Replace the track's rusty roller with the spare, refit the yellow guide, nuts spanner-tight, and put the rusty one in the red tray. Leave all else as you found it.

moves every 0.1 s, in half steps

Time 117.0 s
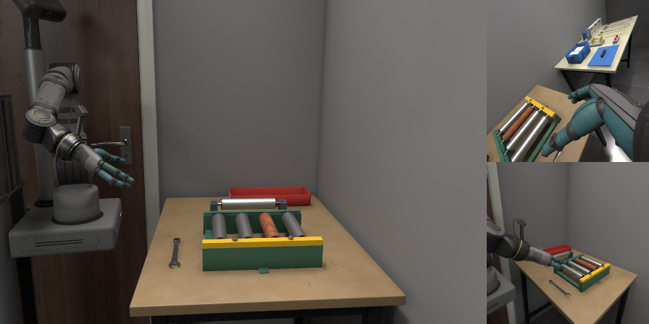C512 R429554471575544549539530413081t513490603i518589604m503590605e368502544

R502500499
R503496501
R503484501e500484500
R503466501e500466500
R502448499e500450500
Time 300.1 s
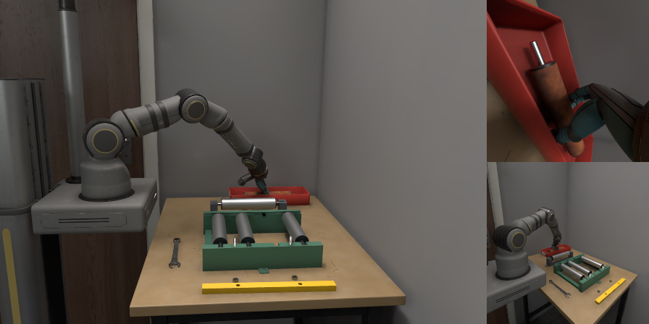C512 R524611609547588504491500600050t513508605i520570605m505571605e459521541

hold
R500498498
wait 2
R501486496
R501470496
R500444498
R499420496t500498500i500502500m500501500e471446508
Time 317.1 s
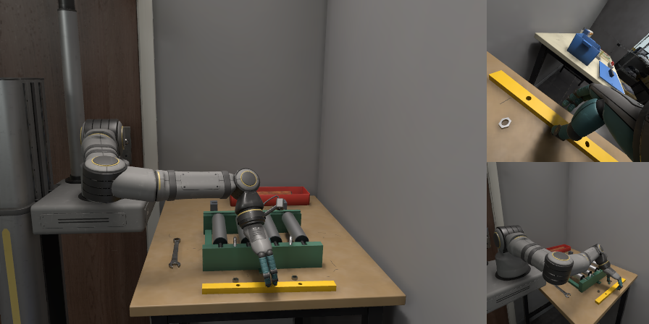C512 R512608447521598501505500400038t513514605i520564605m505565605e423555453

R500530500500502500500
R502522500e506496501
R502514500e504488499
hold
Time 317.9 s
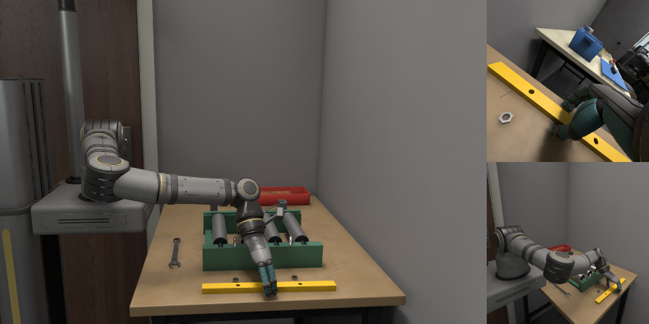C512 R512614447521598501504500400036t513515605i520563605m505563605e424555454

Rt500505500
Rt500505500i500495500m500495500
Rt500505500i500495500m500495500
Rt500505500i500495500m500495500
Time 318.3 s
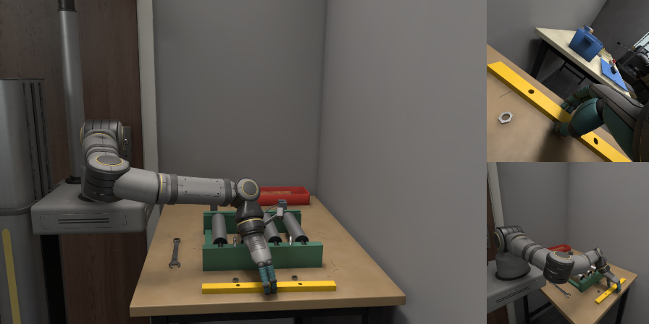C512 R512614447521598501504500400024t513521605i520557605m505557605e424555454

Rt499505500i500495500m500495500
Rt499505500i500495500m500495500
Rt499500500i499500500m500497500
Rt501508498i499497499m500497499
Rt502517495i499493498m500494497
Rt502523491i499490496m500491495
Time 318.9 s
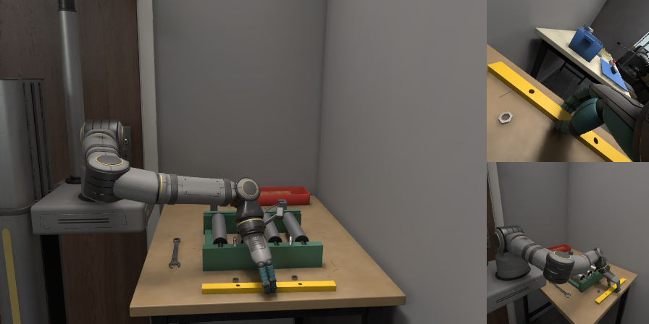C512 R512614447521598501504500400019t513523605i520554605m505554606e424555454

Rt502522492
Rt502522492i498488496m499489495
hold
hold
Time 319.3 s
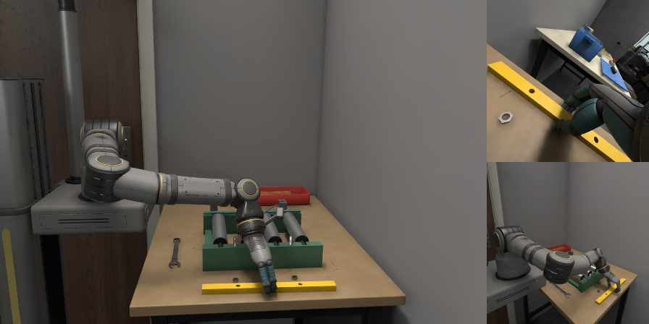C512 R512614447521598501504500400016t513525604i520554605m506554605e424555454

R500492500
R500482500
R500458500
R502436500
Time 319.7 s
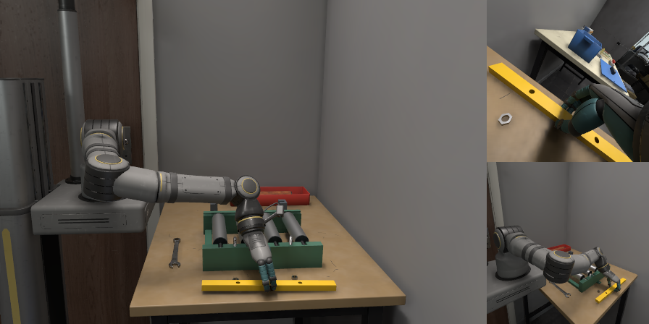C512 R512612447521598501504500400016t513525604i520554605m505554605e424553453

R500412500e497464494
R500398502e495458493
R499394510e499460496
R499404522e504462499
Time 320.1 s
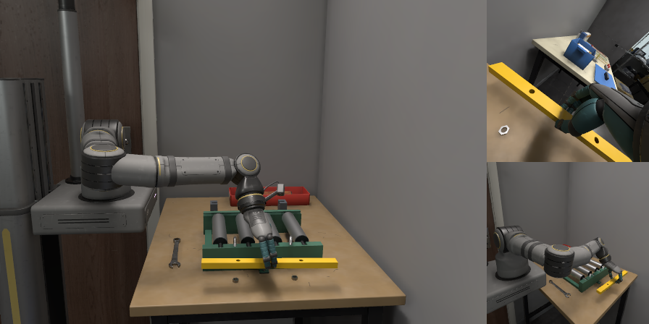C512 R512597447521598501504500400016t513525604i520554605m505554605e423547452

R498432546500498500500e508472501
R497458568e514484504
R494482588500496500500e519496507
R493494598500496500500
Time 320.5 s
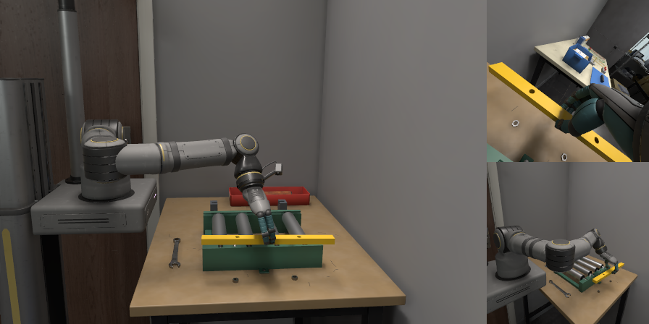C512 R512588456521598501506500400016t513525604i520554605m505554605e425544453

R493502602500496500500e533486512
R493506600500496500500
R496512576
R497518550
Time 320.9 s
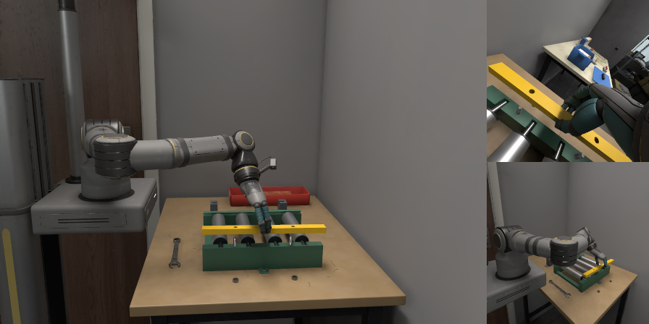C512 R511588470521598501507500400016t513525604i520554605m505554605e430542455

R499516524
hold
hold
hold
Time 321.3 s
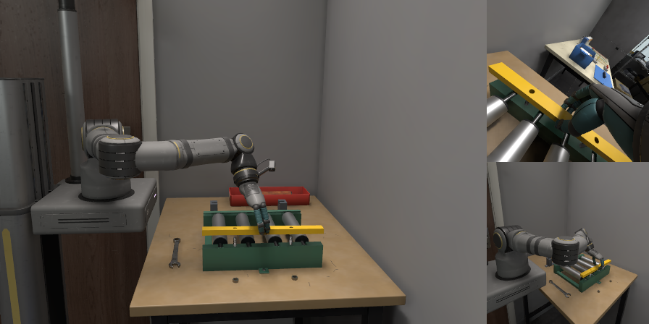C512 R510591475521598502508500400016t513525604i520554605m505554605e432543455

hold
R502504500502500498500
R502508500
R502510502504498499500
R502510500502498498500
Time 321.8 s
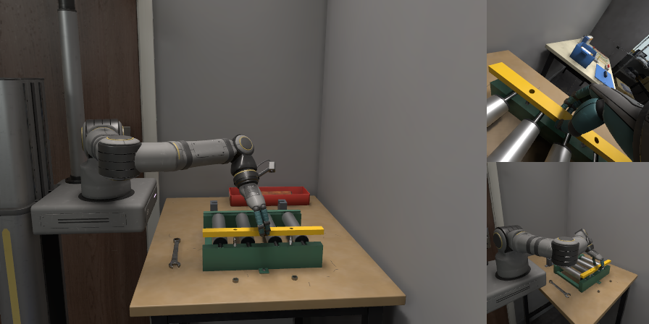C512 R511592475522598503508501400016t513525604i520554605m505554605e431543455

R502508500
R502506498
R502504500
R502504502
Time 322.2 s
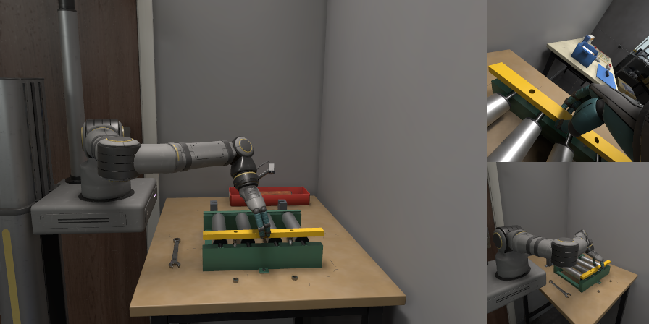C512 R511593475522597504509502400016t513525604i520554605m505554605e431544455

R500504502
hold
R498504500
R500506500500502500500
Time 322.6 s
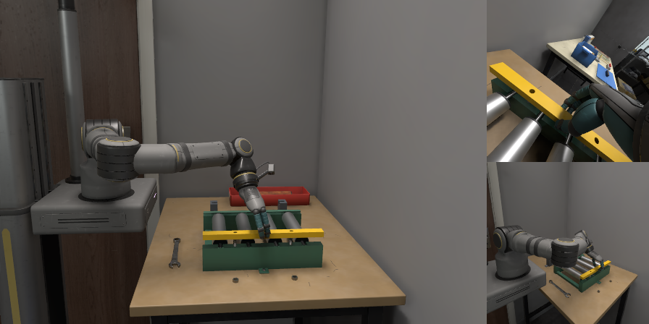C512 R511594475523597503509502400016t513525604i520554605m505554605e431544455

hold
R502504500500500500500
hold
hold
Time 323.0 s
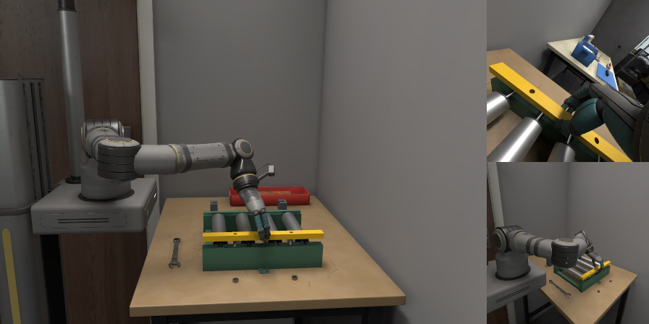C512 R511594475523597503508501400016t513525604i520554605m505554605e431544455

hold
R500504500
R500510500
R500516500e504476501
R502520500
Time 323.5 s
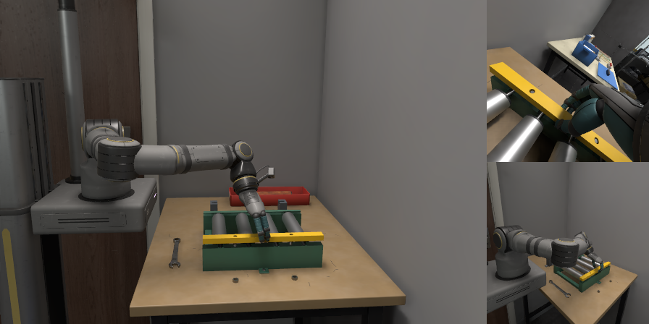C512 R511596475523597503508502400016t513525604i520554605m505554605e431544455

R502518500
R502516500
hold
R500508500t502516495i499491498m500492498
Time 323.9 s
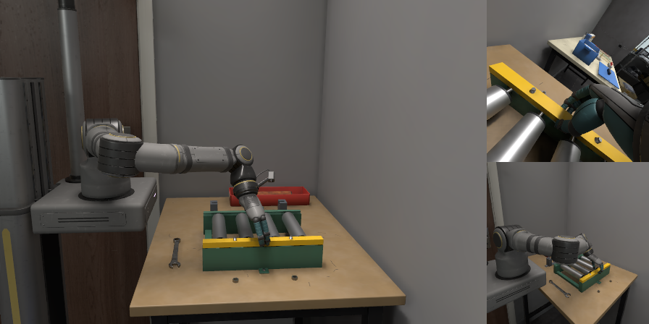C512 R511599475523597503508502400016t513525604i520554605m505554605e432542455

Rt500506498i500497499m500497499
Rt500499500i500501500m500501500
Rt500499500
Rt500499500i500502500m500502500
Rt500498500i500503500m500503500
R502500500t500494500i500506500m500506500
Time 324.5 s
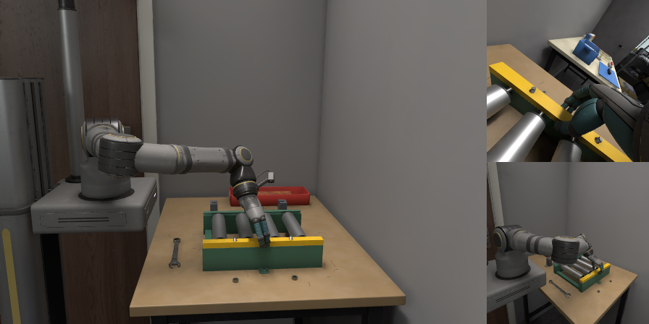C512 R511599475523597503508502400022t513522605i520556605m505556605e432542455

Rt500489500i500511500m500511500
hold
hold
hold
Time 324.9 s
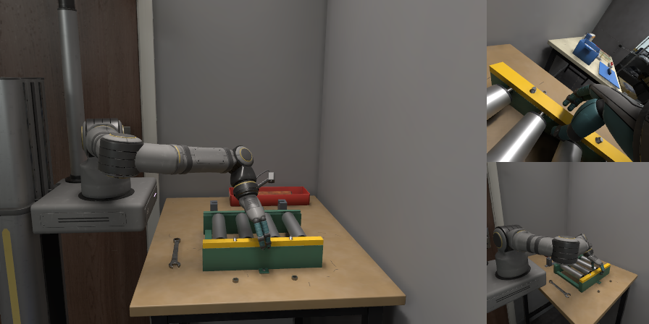C512 R511599475523597503508502400042t513512605i520567605m505566605e432542455

Ri500501500m500501500
R500498500
R500492500
R500482500
R500468500
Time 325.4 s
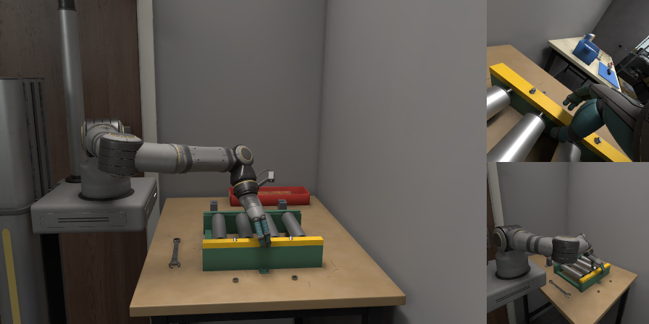C512 R511598475523597503508501400044t513511605i520567605m505567605e432542455

R500456500
R500456500
R500464500
R500478500
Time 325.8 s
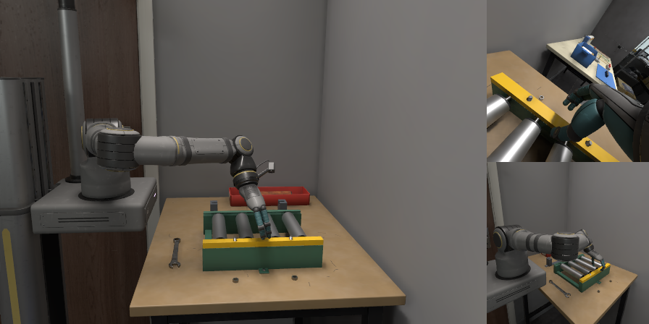C512 R511592475523597503509502400044t513511605i520567605m505567605e431538455

hold
hold
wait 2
Ri500501500
Rt500495501i498507501m499492498
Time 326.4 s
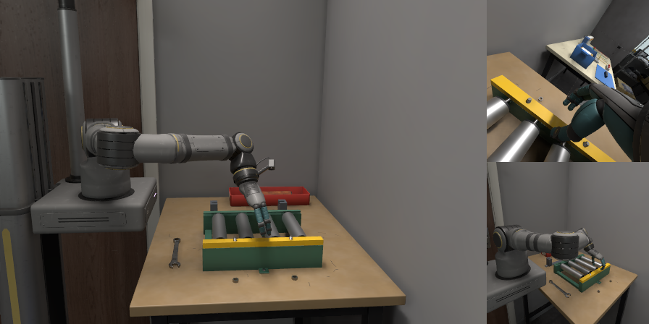C512 R511590475523597503508502400044t513511605i520567605m505567605e431538455

Rt500487501i496514501m499476483
Rt500482499i495518499m500471466
Rt500484498i495515497m501480466
Rt500490498m501491476
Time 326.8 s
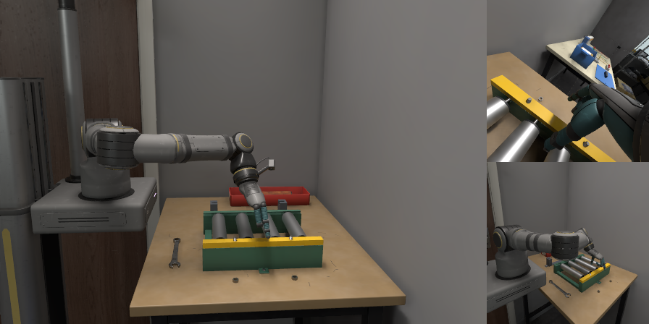C512 R511590475523597503508502400057t513493604i515587605m505538571e431538455

Rm500499489
Ri499501500m500499493
Rt500499500m500500496
Re502488502
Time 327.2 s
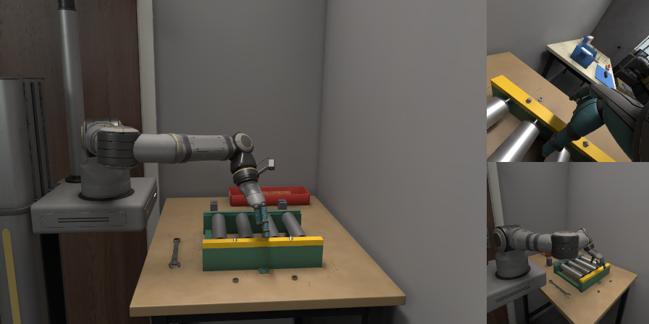C512 R511590475523597503508502400061t513490603i513589604m505537563e431538455

Re501454506
Re504422515
Re507400525
Re509394536
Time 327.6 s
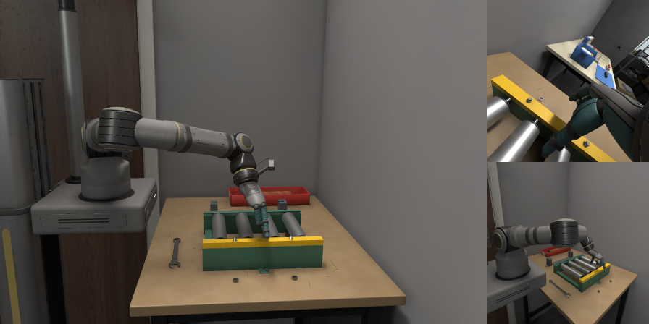C512 R511590475523597503509501400060t512489603i513588604m505537562e432528457

Re510396544
R500498500e511400552
Re512406558
Re514414564
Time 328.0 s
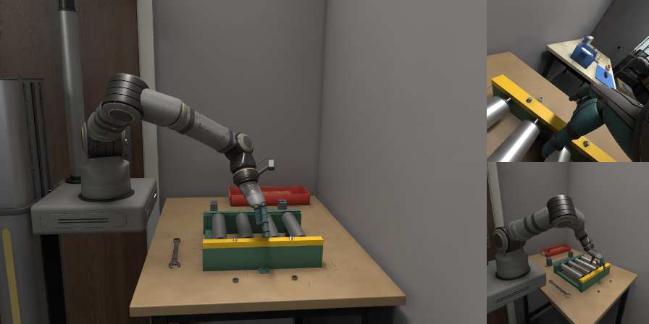C512 R511591475523597503509501400060t512489603i513588604m505537562e434512465

R498498498500496500500t500507501i499494501e508424562
R497498494500488502500t500510499i499489495e498444546
R491500489498472502500t500513494i500488492
R486500482494452503500i500491489
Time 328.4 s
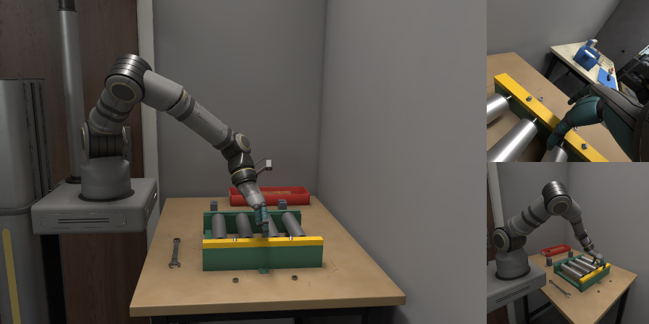C512 R510590475522597504514501401046t512497602i512575603m505537562e434502472

R481502475492436503500i501492489
R479502473489424505500t497499492i501490493e435476485
R477504473491420505500i501490496e431480485
R475504473489416505500t499499488i501491499e431484485
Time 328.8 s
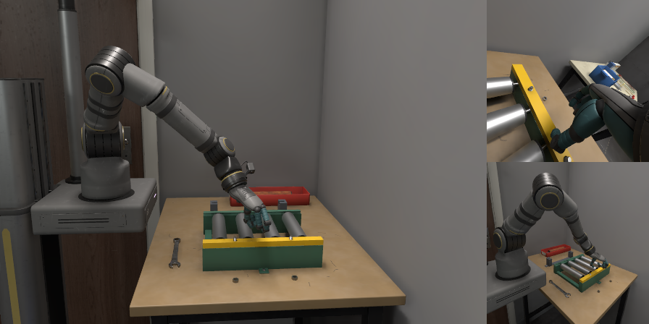C512 R507591471518598507550497413031t514507599i514564592m505537562e424498471

R475504473489416505500t499506492i500495500e437486490
R475502473490416503500t500510495i500496500
R475504473492416503500t501510497i500498500
R477504473491416505500
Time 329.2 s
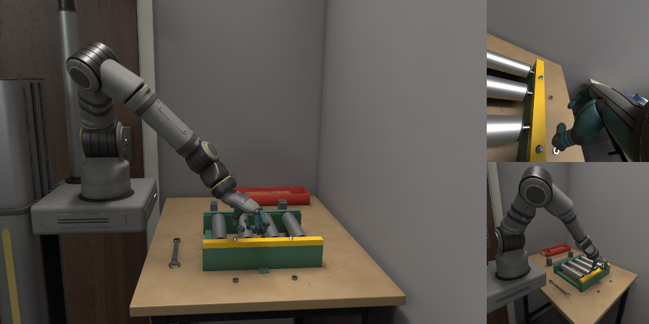C512 R503592466512599508583494445020t513515591i514558591m505537562e415495470

R477504473491416505500t501502499
R479502473490416503500t500501500
R479500473490416503500t500503500
R477500473490416503500t500501500i501498500
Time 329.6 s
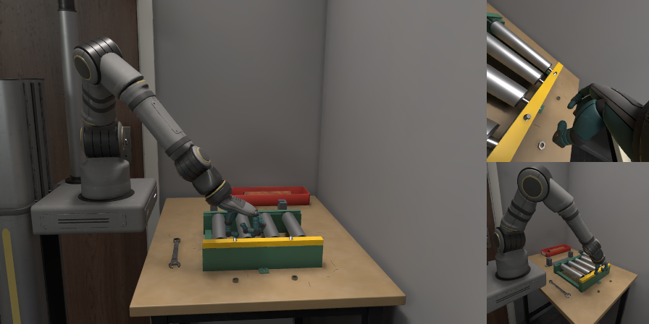C512 R499592461506600506600494495016t514519591i514558591m505537562e417492474

R475502475491416505500t500504499i501495499m500500498
R473504474491416505500t500501500i500499500m500500501
R475512477491422505500t500501500i499502500m500500501
R479522477491432505500m500500501
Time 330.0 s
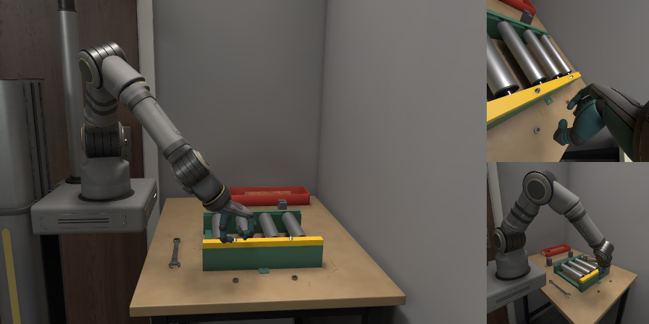C512 R495593458502600503594497534013t514521590i514556591m505537562e420494473

R484538484493448505500
R491556491496466503500
R495572495
R498580500
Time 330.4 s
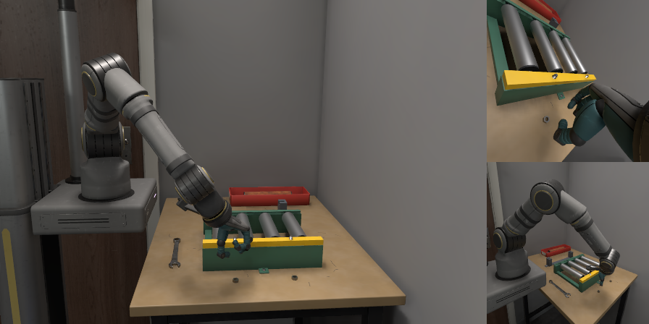C512 R493600455500600500583500556014t514521590i514558591m505537562e423501467

R500574500500498500500
R500558500
R502538500
hold
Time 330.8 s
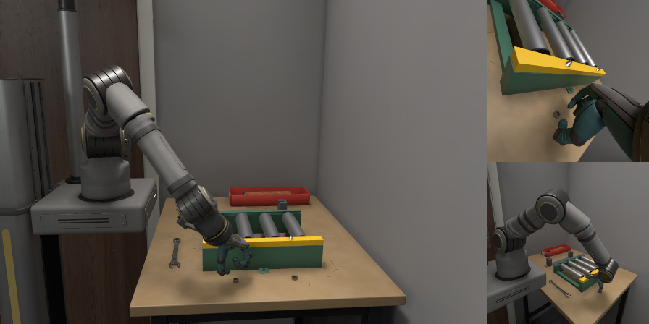C512 R493611455500600500582500557014t514521590i514558591m505537562e425508463

hold
hold
R500500500
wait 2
R502504502500496500500
R504508503500488500500
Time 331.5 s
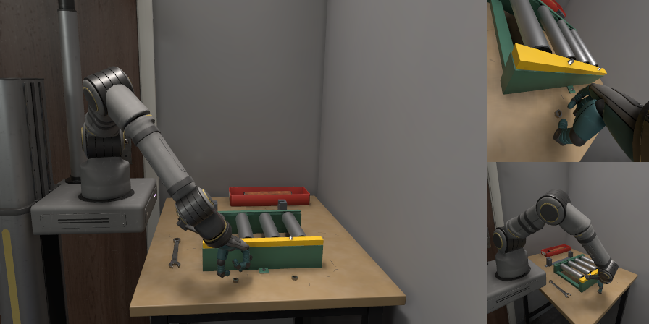C512 R493612455500600500582500557014t514521590i514558591m505537562e425508463

R507516505500476500500
R509522507500468500500
R509526509500472500500
R507526507500480500500
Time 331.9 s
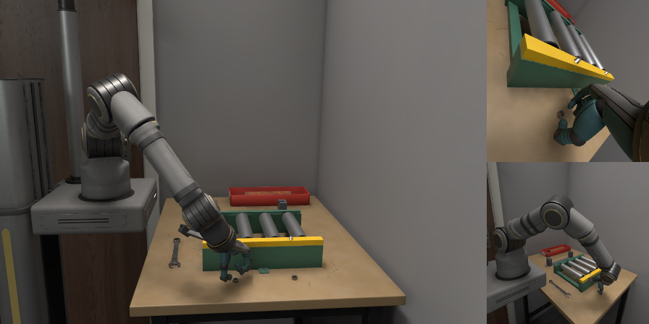C512 R494615456500600500574500568014t514521590i514558591m505537562e428513462

R503520504
R502514502
hold
hold
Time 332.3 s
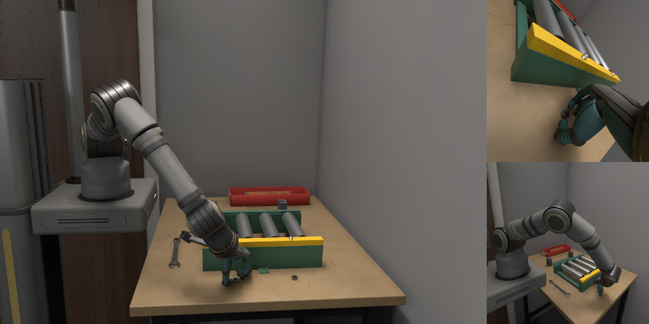C512 R494618457500600500571500571014t514521590i514558591m505537562e429515461

hold
Rt501505500i501495500
hold
hold
Ri500495500
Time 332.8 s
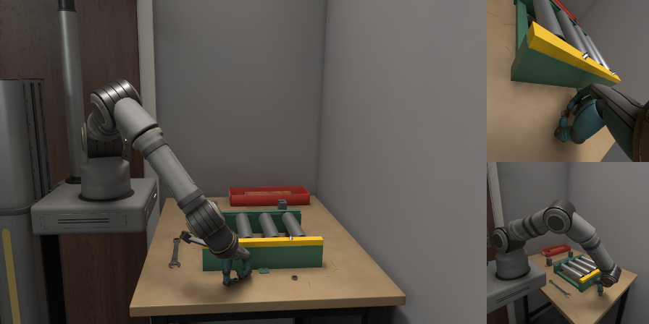C512 R495618457500600500571500571008t515525590i515554591m505537562e429515461

Rt500501500
Rt500501500i500496500
Rt500502500i501495500
Rt500503500
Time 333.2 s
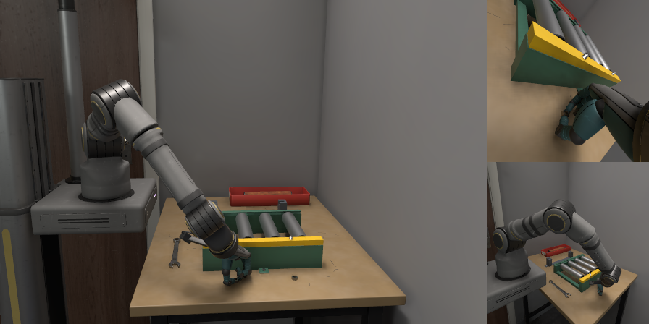C512 R495618457500600500571500571004t515526591i515550591m505537562e429515461

Rt500500499i500499499
Rt500502498i500498498m500500498
Rt500503498i500497498m500500497
Rt501505498i501496498
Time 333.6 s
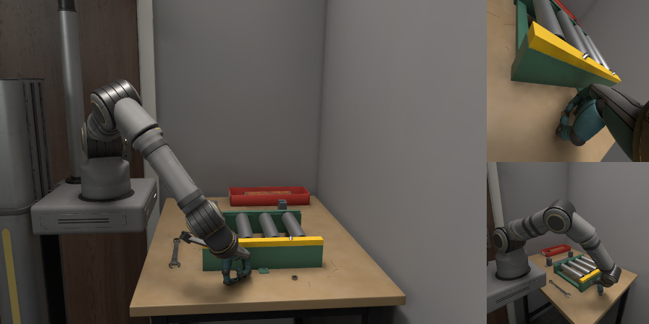C512 R494618457500600500571500571004t514527590i515549591m505537561e429515461

Ri501496499m500500497
hold
Rm500500497
Ri500496498
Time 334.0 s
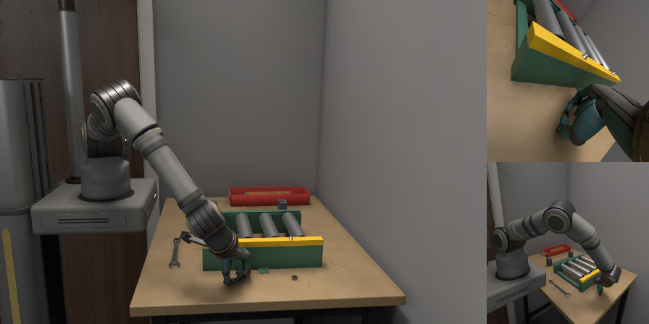C512 R495618457500600500571500571003t515527590i516549591m505537558e429515461

hold
Rm500500498
hold
R500496500
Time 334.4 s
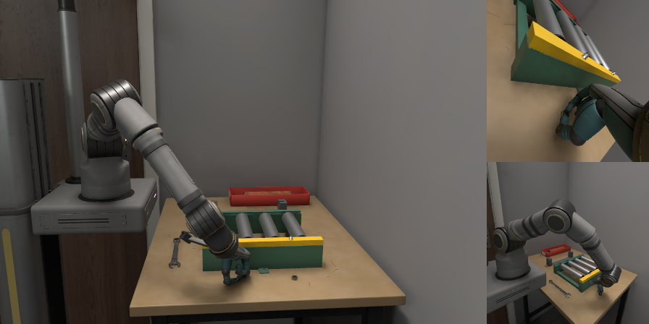C512 R494618457500600500571500571003t515527590i515549591m505537555e429515461

R500492500m500500498
R500484500
R502474500500496500500
R502452500500482500500
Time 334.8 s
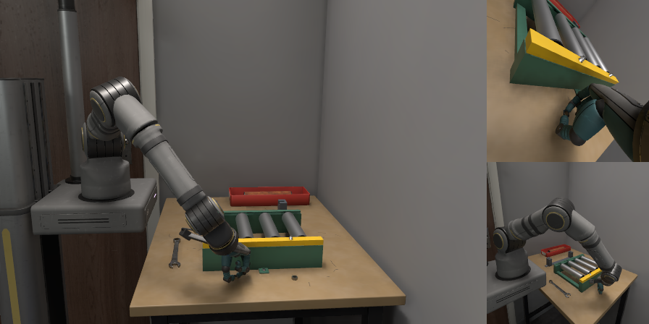C512 R494615457500600500570500571003t515527590i515549591m505537553e429514461

R502428500500466500500
R500410500500452500500
R500402502500446502500
R498412512500444502500
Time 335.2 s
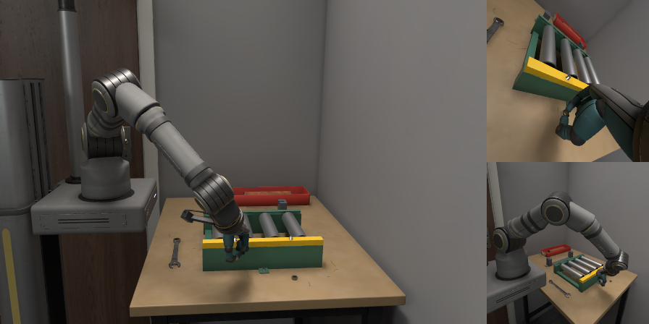C512 R495601457501600500550500587003t515527590i515549591m505537553e429509464

R499428526500444502500
R498454546500444500500
R498476564502442500500
R498492576502442500500
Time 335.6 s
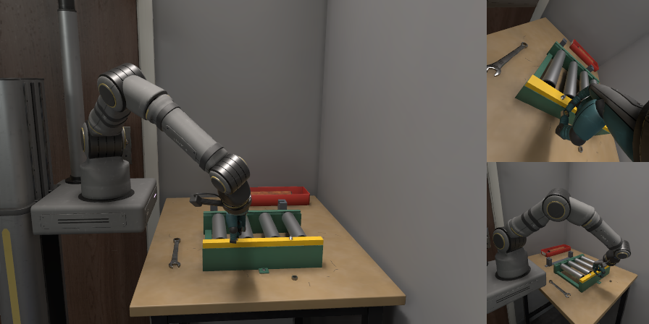C512 R494594462501600500525500597003t515527590i515549591m505537553e432506467

R498500578500444502500
R498508562500458502500
R499512540500474500500
R500512518
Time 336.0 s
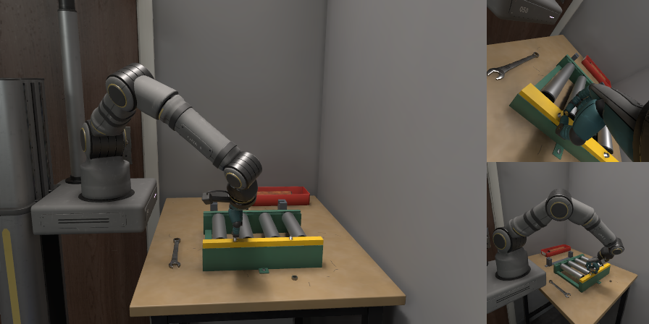C512 R494595473500600500499500600003t515527590i515549591m505537553e435506470

hold
hold
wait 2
R502504500t500505498i501494497m500501499
R504506503500498500500t500506498
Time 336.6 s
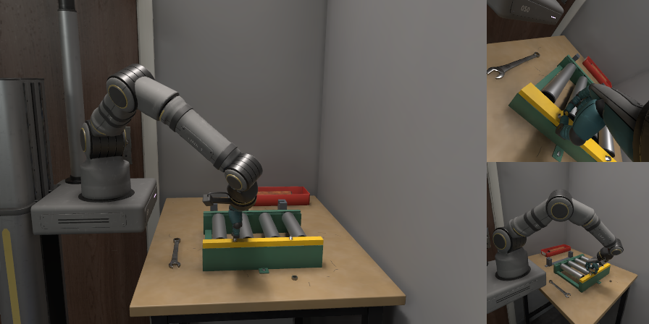C512 R494596474500600500498500600003t515527590i515549591m505537553e436507470

R504508503500490500500
R502508500500482500500
R502506500500474500500t501506498
R500506500500470500500
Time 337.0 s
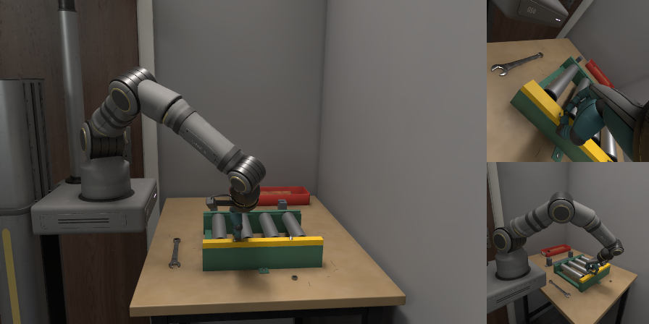C512 R494597474500600500490500600003t515527590i515548591m505538552e437509470

R500506502500474500500
R500506502500482500500
R500506500500494500500
R502504498500506500500
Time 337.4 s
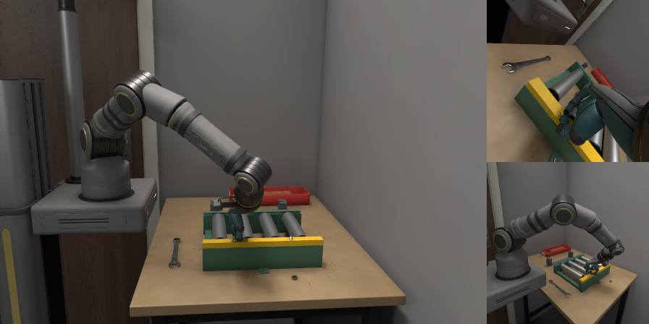C512 R494598474500600500479500598003t515528590i515549591m505538552e439511470

R500504498500512500500
R500504498500514500500
hold
hold
